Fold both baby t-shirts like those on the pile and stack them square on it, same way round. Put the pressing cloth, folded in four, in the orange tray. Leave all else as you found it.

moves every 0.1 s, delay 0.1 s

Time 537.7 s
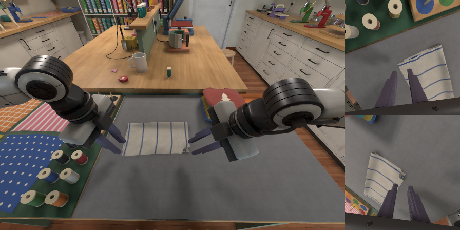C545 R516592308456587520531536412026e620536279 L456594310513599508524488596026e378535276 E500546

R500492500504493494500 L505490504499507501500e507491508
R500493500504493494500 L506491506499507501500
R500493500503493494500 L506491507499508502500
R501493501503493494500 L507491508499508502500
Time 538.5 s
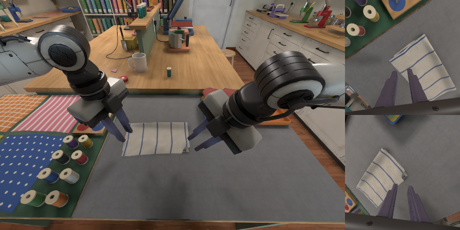C545 R516586308469592522556536426026e612529286 L463586317510599503546493588026e387531286 E500546

R499497501503493495500 L510492512499507502500
R499498501503494495500 L509493512499506501500
R500499501502495495500 L508494511500505501500
R499499500502496496500 L506496508500504501500
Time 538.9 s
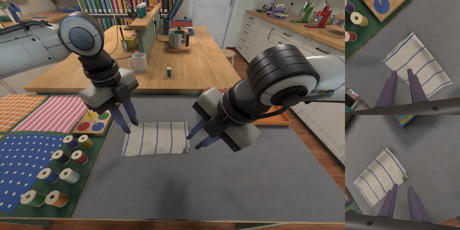C545 R516585308474594523566535433026e609526289 L467583322508600501555495584026e394529291 E500546

R499499500502497498500 L505497506500503500500
R500500500501498499500 L503498504500502500500
R500500500
hold
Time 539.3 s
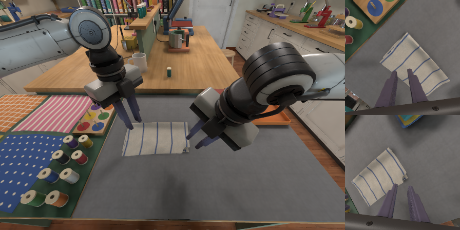C545 R516585308475594524568534436026e607526289 L468582323507600500558496582026e396528292 E500546

hold
R499501501 L500501498500501500500
R498501503499500499497 L500501497500503500504
R497502505 L500500496500504500500
R496502506498500498500 L499500495500505500507
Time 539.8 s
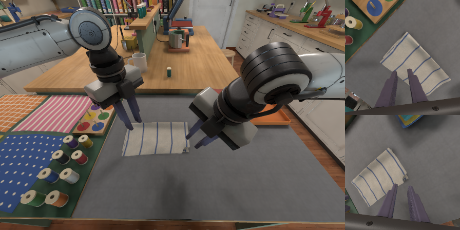C545 R515585309476594523569533435026e606526291 L468582323507600500560496580026e396529292 E500546

R495503506498501498500 L499501493499507500500
R495503507498501498495 L499502492499507501511
R495504508498500498500 L500502492500508501500
R494504508498500498500 L500502492500508500503
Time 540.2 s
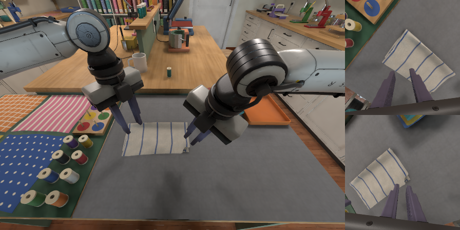C545 R513587312479596520569529434018e602526294 L468583319506600499567497574037e395529292 E500546

R494504507498500498500e489497506 L499503492499508500500
R495505507498501498495 L499504492499508501504
R495505507498501498500 L500504492500509501500
R495505507498500498500 L500505492500509500503
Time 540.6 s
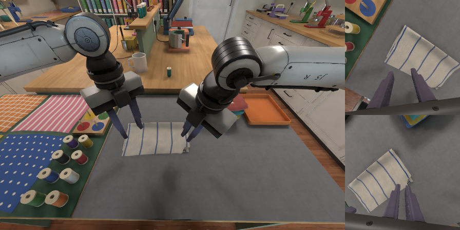C545 R511589315482597517570524432013e597525296 L468584316505600497576498564044e395530292 E500546

R496506506498500498500 L499505493499508500500
R496506506498501498496 L499505493499508500504
R496506505498501497500 L500506493499508501500e498498499
R496506505498500497500 L500506493500508501504e500499500
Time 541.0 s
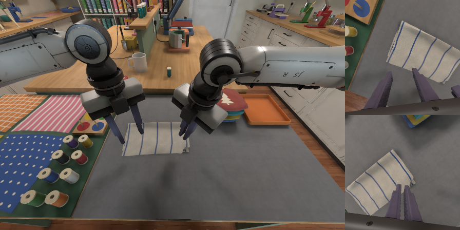C545 R509591318486598513570519431008e592526299 L467587313505600496584498554051e394531291 E500546

R496506505498500498500 L500506493500508500500
R497507504498500498500 L500507494499508500503
R497507504498500498500 L499507494499509500500
R497506503498501498492 L499508493500509501504
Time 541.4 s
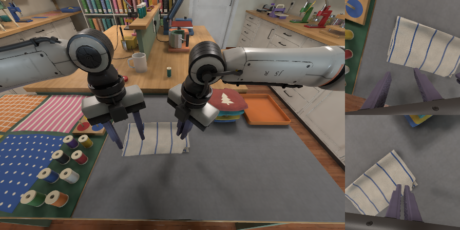C545 R507594320490599510571514431008e588527301 L467589310503600495590499543058e394532291 E500546

R498506503498501498500 L499508494500508501500
R498507503498500498500 L500508495499508500504
R498508502498500498500 L500508494499508500500
R498508502 L500508494500508500503
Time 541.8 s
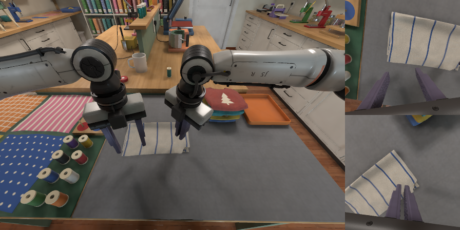C545 R506597321493600507570510430000e584528302 L467593307502600494595500531066e394534291 E500546

R497508502 L500508494500508500500
R497508502499500499500 L500509495499508501500
R498509502 L499510495499509500500
R499510502499500499500 L500511495500509500500
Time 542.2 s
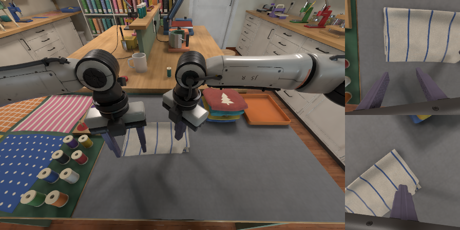C545 R505601322495600505570507429000e582530303 L467597305500600493598501519069e394536292 E500546

R499509501 L500513495500508500500
R498509501 L500514496499507499500
R499508501499500499500 L500513496499506499500
R499507500 L500512497499505499500
